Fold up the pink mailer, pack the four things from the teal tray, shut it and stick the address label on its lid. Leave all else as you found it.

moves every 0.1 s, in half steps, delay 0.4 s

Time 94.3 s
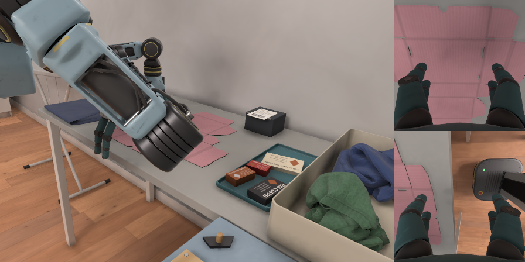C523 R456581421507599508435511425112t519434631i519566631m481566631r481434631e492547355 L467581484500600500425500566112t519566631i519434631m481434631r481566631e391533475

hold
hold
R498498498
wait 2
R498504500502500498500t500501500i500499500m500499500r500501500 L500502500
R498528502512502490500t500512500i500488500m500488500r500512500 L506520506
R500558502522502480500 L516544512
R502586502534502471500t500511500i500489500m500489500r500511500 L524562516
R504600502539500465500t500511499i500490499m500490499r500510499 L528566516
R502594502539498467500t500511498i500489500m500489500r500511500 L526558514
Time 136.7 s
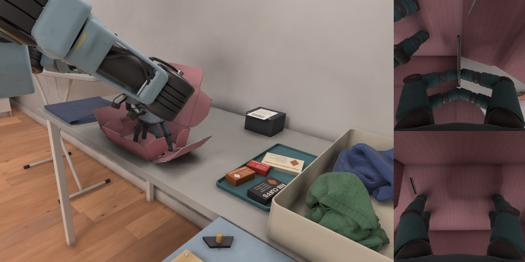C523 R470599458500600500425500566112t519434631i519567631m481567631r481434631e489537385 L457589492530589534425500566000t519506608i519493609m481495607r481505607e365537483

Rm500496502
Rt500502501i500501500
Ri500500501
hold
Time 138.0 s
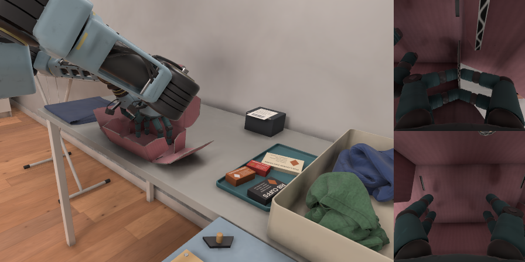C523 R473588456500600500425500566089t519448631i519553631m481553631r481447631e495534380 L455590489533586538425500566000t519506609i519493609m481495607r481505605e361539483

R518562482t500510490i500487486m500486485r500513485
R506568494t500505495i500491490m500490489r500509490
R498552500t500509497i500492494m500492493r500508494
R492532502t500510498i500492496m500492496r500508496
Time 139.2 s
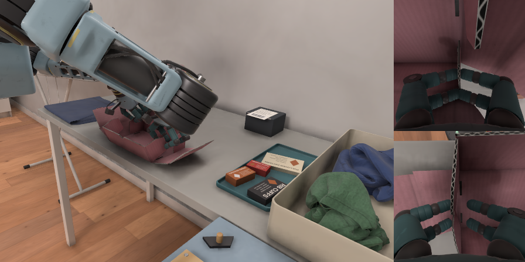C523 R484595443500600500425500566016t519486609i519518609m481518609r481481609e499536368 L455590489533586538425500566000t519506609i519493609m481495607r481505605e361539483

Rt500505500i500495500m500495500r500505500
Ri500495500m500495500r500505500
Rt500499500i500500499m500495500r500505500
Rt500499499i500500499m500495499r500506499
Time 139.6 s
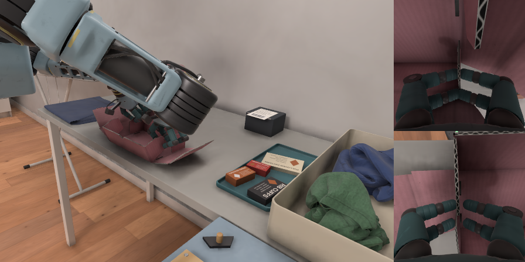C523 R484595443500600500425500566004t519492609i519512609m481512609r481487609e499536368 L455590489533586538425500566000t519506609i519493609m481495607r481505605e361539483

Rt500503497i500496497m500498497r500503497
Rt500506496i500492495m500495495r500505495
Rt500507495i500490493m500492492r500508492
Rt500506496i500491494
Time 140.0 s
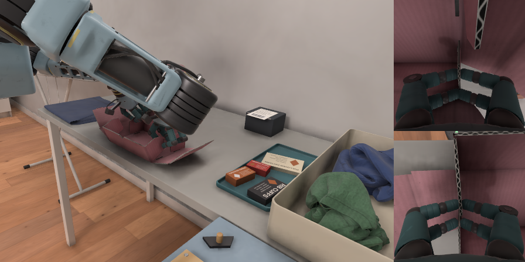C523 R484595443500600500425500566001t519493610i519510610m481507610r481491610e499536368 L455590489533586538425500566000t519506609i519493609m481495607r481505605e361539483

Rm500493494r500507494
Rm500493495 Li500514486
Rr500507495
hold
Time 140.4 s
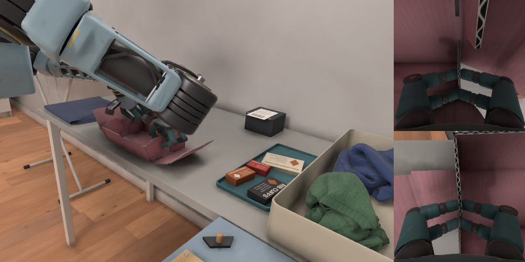C523 R484595443500600500425500566000t519495608i519509609m481507608r481493608e499536368 L455590489533586538425500566000t519506609i519493609m481495607r481505605e361539483

hold
hold
hold
R500498498
hold
R498496498
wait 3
L500500498500500500500
hold
hold
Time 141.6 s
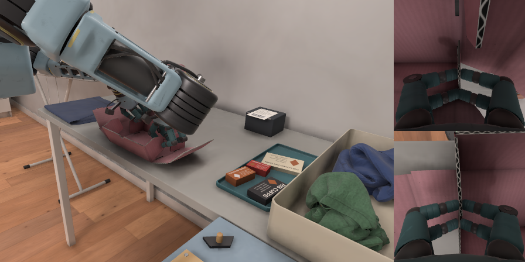C523 R484595443500600500425500566000t519495608i519509609m481507608r481493608e499536368 L455590489533586538425500566000t519506609i519493609m481495607r481505605e361539483

R500500498 L498500500
hold
L498498498500500500500
Lm500511490
Lm500510490r500490492
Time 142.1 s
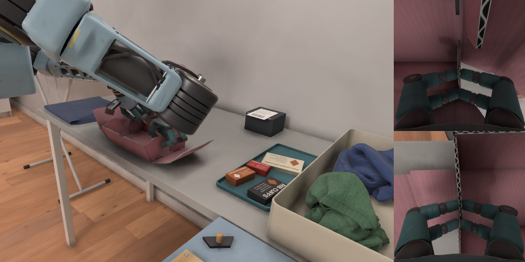C523 R484595443500600500425500566000t519495608i519509609m481507608r481493608e499536368 L455590489534586538425500566000t519506609i519493609m481495607r481505606e361539483

Lt500492494r500490491
Lt500493495i500512489m500507493r500493493
Lt500498498i500505496m500501497r500499497
Lt500501500i500499500m500496500r500505500
Lt500503500i500497500m500493501r500507501
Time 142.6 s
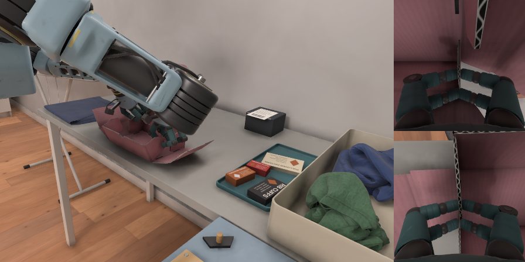C523 R484595443500600500425500566000t519495609i519509609m481507608r481493608e499536368 L455589489534586538425501566000t519507609i519493609m481494606r481505606e361539483

L500500500t500505500i500495500m500492501r500508501
Lt500515500i500484500m500484502r500516502
Lt500521503i500480503m500481505r500519505
Lt500515503i500484503r500515505
Li500492502
Li500497501m500497502
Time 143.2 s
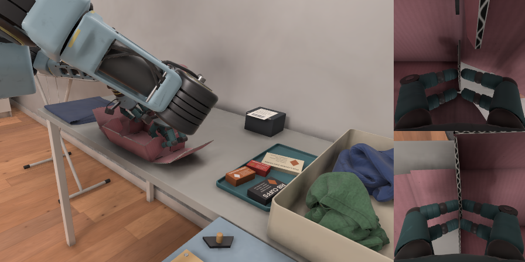C523 R484595443500600500425500566000t519495609i519509609m481507608r481493608e499536368 L455590489534586538425501566010t519513609i519487609m481485608r481515607e361538483

L498500498498500502500m500498501r500502501
L488512490480500520500
L474524480459500539500m500499500
R500504500 L466528471443500551500r500501500
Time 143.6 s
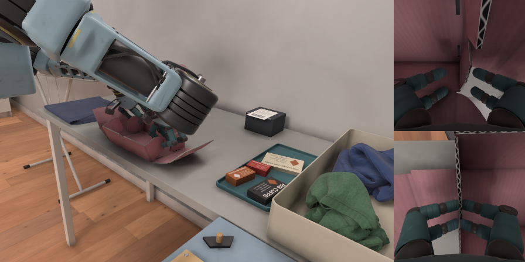C523 R484595443500600500425500566000t519495609i519509609m481507608r481493608e499536368 L455590489534586538425501566039t519528612i519472612m481472612r481528612e361538483

R500508500 L463524465437500553500m500501500r500499500
R500512502 L461516455451500541500m500501500r500499500
R502516502 L463506449m500501500r500499500
R502520502 L479502454m500499500r500501500
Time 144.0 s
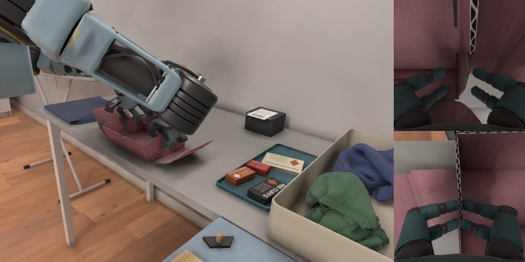C523 R484595443500600500425500566000t519495609i519509609m481507608r481493608e499536368 L451593486518596522424499566040t519528612i519472612m481472613r481528612e365538483

R504524502 L499500466m500499500r500501500
R504528502 L518500476
R506530502t500505498i500491494m500494498r500506497 L524500480
R504530500 L518500486
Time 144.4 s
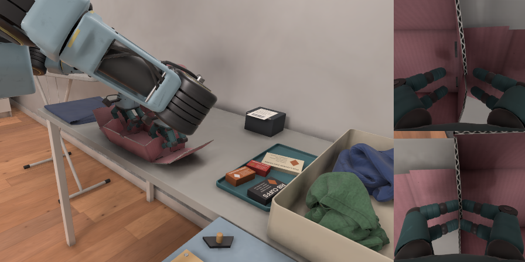C523 R484596443500600501425500566000t519495608i519508608m481506607r481493607e498536368 L445595478500600501425500566040t519528612i519472612m481472613r481528612e368538482

R502528498
R500528498
R500526498
R500524496
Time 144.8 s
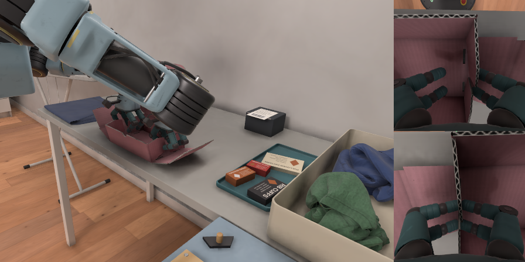C523 R485599445500600500425500566000t519495608i519508608m481506607r481493607e498537369 L448595475500600500425500566040t519528612i519472612m481472613r481528612e372539481

hold
R498514494500500498500t500505496m500493496
R498510496502500496500
R498506496504500496500
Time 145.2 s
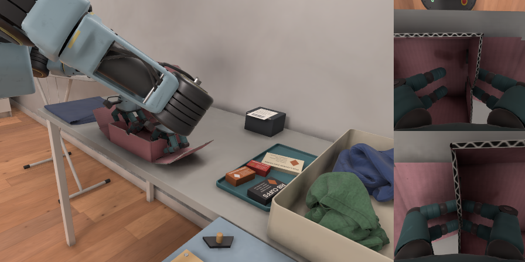C523 R486601445500600500425500566000t519495608i519508608m481506607r481493606e497537370 L448595474500600500425500566040t519528612i519472612m481472613r481528612e372539481

R498504496506500496500
L500498498
R498504494r500507496
hold
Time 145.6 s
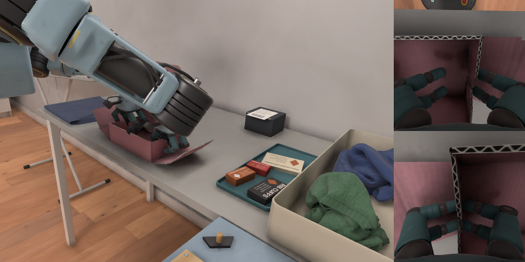C523 R486601445502600502425500566000t519495608i519508608m481506607r481493606e497538369 L448595474500600500425500566040t519528612i519472612m481472613r481528612e372539481

R498504496500500498500
hold
hold
hold
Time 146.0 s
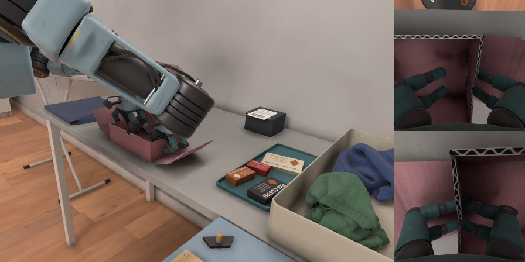C523 R486601445503600504425500566000t519495608i519508608m481506607r481493607e497538368 L448595474500600500425500566040t519528612i519472612m481472613r481528612e372539481

hold
hold
L498500498
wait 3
R500504496504500496500
R500504496510500492500
R500502496512500490500
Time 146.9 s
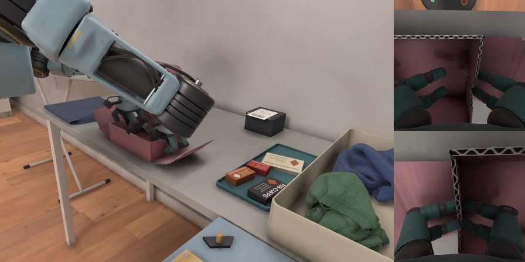C523 R486601445503600504425500566000t519495608i519508608m481506607r481493607e497538368 L448595474500600500425500566040t519528612i519472612m481472613r481528612e372539481

R500502498512500490500t500505498i500492495m500492495
R498502498510500492500
hold
hold
Rt500505497m500492494r500508495
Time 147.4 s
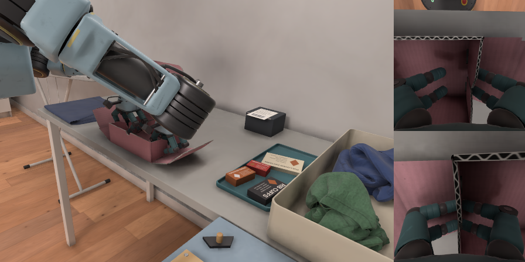C523 R486600445507599508425500566000t519495608i519508608m481507607r481493607e498538366 L448595474500600500425500566040t519528612i519472612m481472613r481528612e372539481

hold
hold
L482464508
L464430523498498498500t500497497i500503497m500503497r500497497
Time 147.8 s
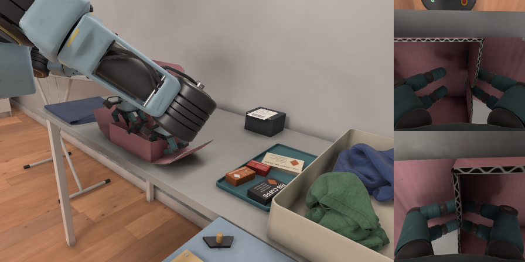C523 R486600445510599512425500566000t519495609i519509609m481506608r481493607e498538365 L448595474500600500425500566040t519528612i519472612m481472613r481528612e372539481

L443408543494498492500
L425410561486498484500t500498498
L403436582476500474500t500495497i500509496m500509496r500491496
L388464598469500464500t500499500i500501500m500501500r500499500
L378488606465500459500t500501500m500499500r500501500
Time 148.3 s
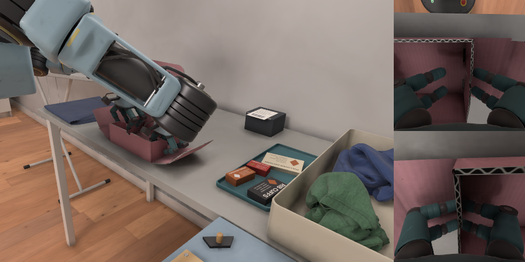C523 R486600445510599512425500566000t519495609i519509609m481506608r481493607e498538365 L445589476501600500424501565037t519526611i519473611m481473611r481527611e366536484

L382504604465500459500t500502501
L409540581473500466500
R500502496 L443576553484500478500i500499500
L468598526492500488500i500499500
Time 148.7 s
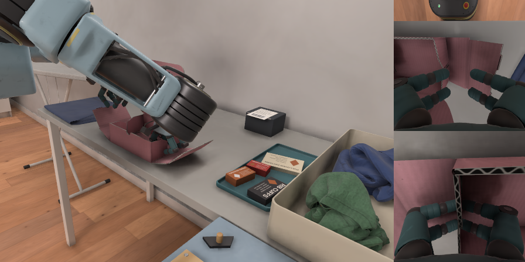C523 R486600445510599512425500566000t519495609i519509609m481506608r481493607e498538365 L429579490516598486426522563029t519523609i519478609m481478609r481522609e341530486

L486596510496500492500
L504566494496498492500
L520532480494498492500
L532498470492500490500e510508500
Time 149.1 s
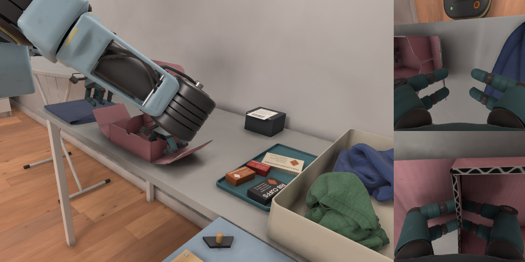C523 R486600445510599512425500566000t519495609i519509609m481506608r481493607e498538365 L416587503533590471432544558033t519525609i519476610m481475609r481525609e330528483

Ri500492495m500492493r500508493 L537476465488500486500t500502502i500498502m500498502r500502502
L539468465486500482500
L535468467486500482500t500503503i500496503m500497503r500503503
L532470472488500484500t500506505i500492506m500494505r500506505
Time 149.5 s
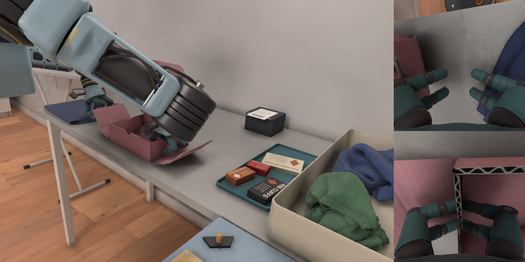C523 R486600445510599512425500566000t519495609i519509609m481506608r481493607e498538365 L416597502538587468434550556034t519525609i519475610m481475609r481525609e331532481

L528472474488500484500
L532476472488500484500
L537478465488500486500i500497502
L545482459490500488500
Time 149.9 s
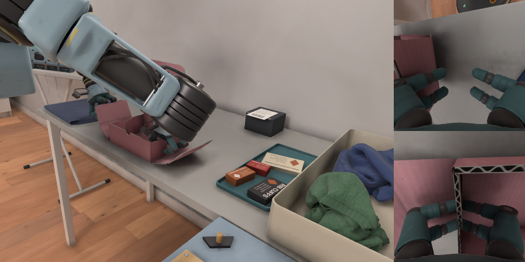C523 R486600445510599512425500566000t519495609i519509609m481506607r481493606e498538365 L423592496545580461439560552039t519527612i519472612m481473612r481527612e332533481

L549482457492500490500
L551484455494500492500
L553486453496500494500
L555490449i500500499
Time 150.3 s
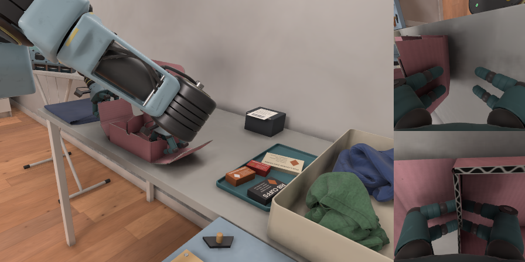C523 R486600445510599512425500566000t519495609i519509609m481506607r481493606e498538365 L428588491552573456444568547049t519532616i519466617m481468615r481532615e333535481

L555494449498500498500
L555496451
L551498455502500500500i500501500m500501500r500499500
L537504465512500514500t500499499i500501499m500501499r500499499
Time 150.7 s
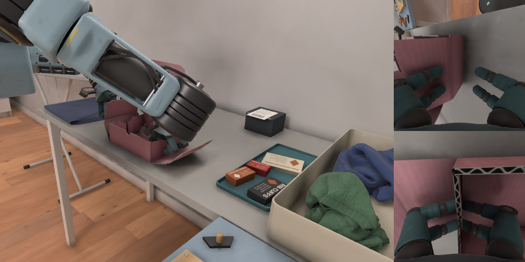C523 R486600445510599512425500566000t519495609i519509609m481506607r481493606e498538365 L437586484555569453448572545049t519532616i519466617m481468615r481532615e338538480

L524512476524500528500t500499500i500501500m500501500r500499500
L512516486535500539500t500497499i500505499m500504499r500495499
L506520492539500543500t500493498i500510497m500510497r500490497
L504520498539500543500t500492496i500513495m500512495r500488495
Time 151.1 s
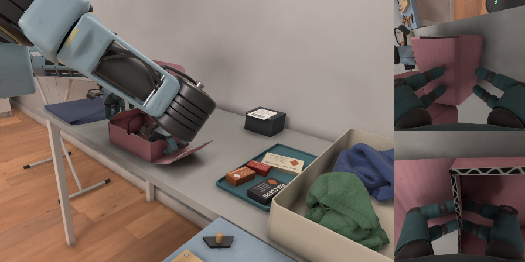C523 R486600445510599512425500566000t519495609i519509609m481506607r481493606e498538365 L446585477555569453448572545048t519532616i519468615m481469615r481532615e344541480

L500522500537498543500t500497499i500506498m500505498r500495498
L498522502537498541500i500500499m500500499r500499499
L496522504535500541500t500502500r500501500
L494522504531500536500t500498496i500502496m500502497r500498496
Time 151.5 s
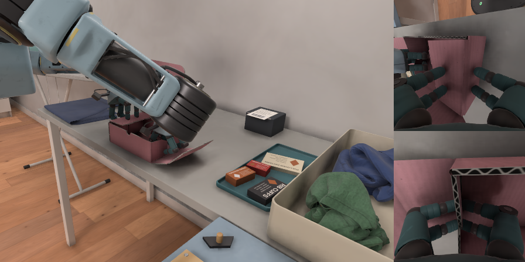C523 R486600445510599512425500566000t519495609i519509609m481506607r481493606e498538365 L448589475535588469433547558034t519526613i519475613m481476613r481525613e352539483

L492522506524500528500t500497496
L490524504520500524500i500503497
L490528506518500522500t500497498i500503498m500503498r500497498
L492532504512500516500t500496498i500504498m500504498r500496498
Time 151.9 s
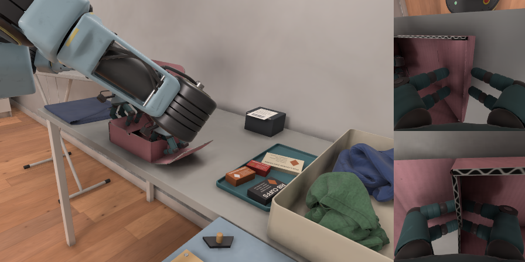C523 R486600445510599512425500566000t519495609i519509609m481506607r481493606e498538365 L447592475516598486426521563034t519526613i519476612m481476611r481524612e363538483

L494532504
L492528504m500503499
L492524504t500499500i500502500m500503500r500498500
L492524504t500499500i500503500m500503500r500498500
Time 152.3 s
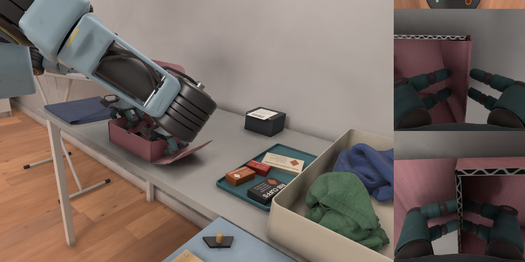C523 R486600445510599512425500566000t519495609i519509609m481506607r481493606e498538365 L446597477502600498424503565026t519522609i519479608m481479608r481520608e368538482

L492524504500500500500t500498499r500497499
Li500503499m500503499e500498502
Li500503499m500504499r500497498
Lt500499499i500504499
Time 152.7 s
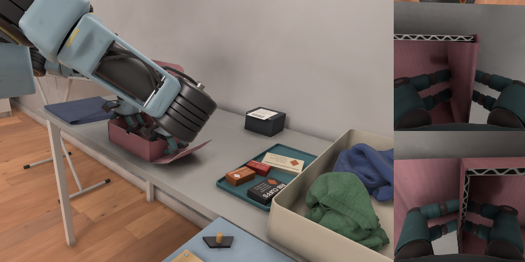C523 R486600445510599512425500566000t519495609i519509609m481506607r481493606e498538365 L445601477500600500424500565021t519519608i519482606m481482606r481518607e369539481

Lt500498499m500504499r500497498
Li500504499m500504499r500497499
Lm500504498r500496498
Lt500498498i500504498m500505498r500496498
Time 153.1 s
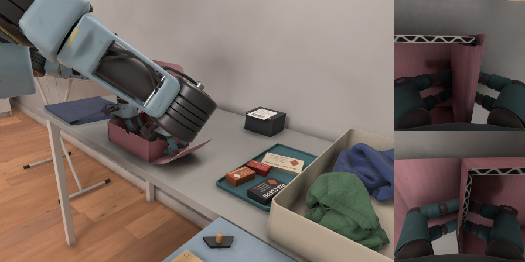C523 R486600445510599512425500566000t519495609i519509609m481506607r481493606e498538365 L445603478500600501424499565018t519518607i519484606m481483606r481516606e369539482

Li500504498r500495498
L498502500t500497498i500505498
Li500505497m500505497r500495497
Li500505497m500506497r500494497
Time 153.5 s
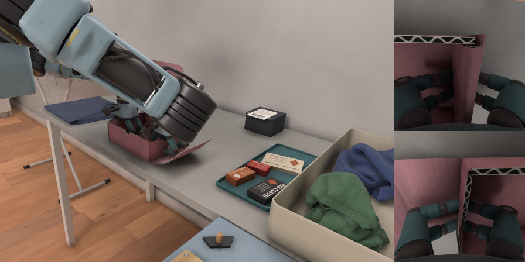C523 R486600445510599512425500566000t519495609i519509609m481506607r481493606e498538365 L445603478500600501424499565015t519516607i519485605m481485605r481515606e369539482

L500500498i500503498m500503498r500497498
L506494492t500501500i500501500m500501500r500499500
L512490488t500502500i500498500m500498500r500502500
L514488486t500504500i500496500m500496500r500504500
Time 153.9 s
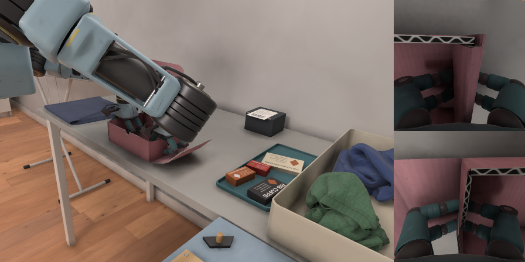C523 R486600445510599512425500566000t519495609i519509609m481506607r481493606e498538365 L444603478499600501424499565013t519515607i519486605m481486605r481514605e369539482

L512490488t500501500i500499500m500499500r500500499
L508492490t500502500i500498500m500498500r500501500
L506494494t500508504i500490505m500491505r500508504
Lt500510506i500487507m500487507r500510506
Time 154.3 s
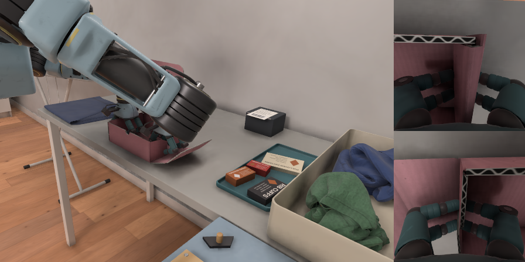C523 R486600445510599512425500566000t519495609i519509609m481506607r481493606e498538365 L445602477500600500424500565016t519517607i519485606m481485606r481516606e370539481

Lt500510505i500486507m500486507r500511506
Lt500504502i500492504m500489505r500506503
Rr500508495 Lt500500499i500498501m500492503r500501501
Lt500499499m500495501
